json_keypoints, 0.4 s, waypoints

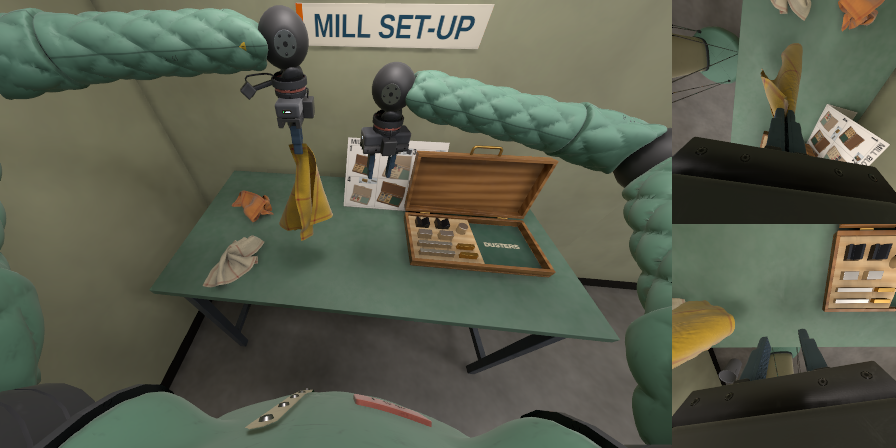R 670 -86 1222, -1 0 -100, 17 -99 0, 40. L 651 124 1302, 0 -1 -100, 100 0 0, 2. Base. Head 3 47. Camera 145 5 1583, 67 4 -74, 5 -100 0
{"right": {"points": [671.1, -86.0, 1342.1, 665.2, -56.3, 1222.2, 675.4, -115.4, 1222.1]}, "left": {"points": [650.4, 124.6, 1421.7, 661.6, 123.9, 1301.7, 639.6, 123.9, 1301.7]}, "base": [0.0, 0.0, 0.000], "head": [0.054, 0.821]}

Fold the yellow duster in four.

{"right": {"points": [670.9, -86.1, 1342.3, 665.1, -56.5, 1222.4, 675.3, -115.6, 1222.3]}, "left": {"points": [650.4, 124.6, 1421.8, 660.8, 123.9, 1301.8, 640.5, 124.0, 1301.7]}, "base": [0.0, 0.2, 0.000], "head": [0.057, 0.818]}
